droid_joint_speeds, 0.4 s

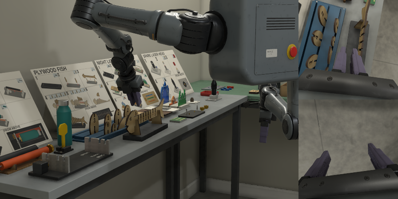R joints -10 -4 29 118 15 -104 99, 324 -430 812, 9 -1 -100, 60 -80 6, 94. L joints 106 37 -122 103 -35 5 -83, 552 88 989, 25 -46 -85, -88 -48 0, 16. Torso joints 515. Base. Camera -1063 1220 1321, 79 -59 -16, -60 -80 -1

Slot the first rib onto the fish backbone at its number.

[0.00, 0.00, 0.00, 0.00, 0.00, 0.00, 0.00, 0.00, -0.06, 0.02, -0.18, -0.64, 0.10, 0.53, -0.50, 0.80, 0.001, 0.000, 0.000, 0.000]
